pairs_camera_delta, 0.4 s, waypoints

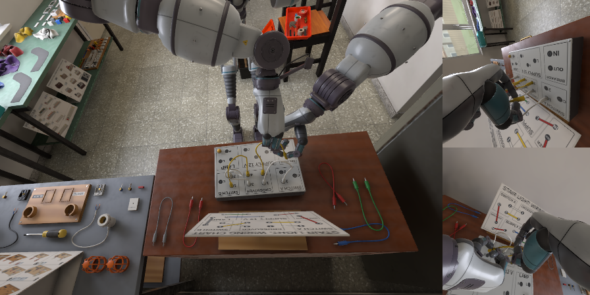R 153 -21 620, 16 49 86, -14 87 -47, 0, tips 24 49 134, 29 65 136, 9 56 79. L 206 33 679, -12 99 9, 83 15 -53, 2, tips 24 -39 134, 28 -68 136, 9 -55 93. Base. Camera 799, -16 -48 -86

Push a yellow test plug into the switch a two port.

R: position x=+1 y=+0 z=+0 thumb thumb_x=+3 thumb_y=+18 thumb_z=-11 index index_x=+2 index_y=-16 index_z=-10 middle middle_x=+0 middle_y=+0 middle_z=+0 | L: position x=+0 y=+0 z=-1 rotation rx=-0.1 ry=+0.0 rz=+0.1 grip=-2 thumb thumb_x=+2 thumb_y=-18 thumb_z=-10 index index_x=+3 index_y=+18 index_z=-11 middle middle_x=+0 middle_y=+1 middle_z=-4 | base forward=+0 left=+0 turn_left=+0.0
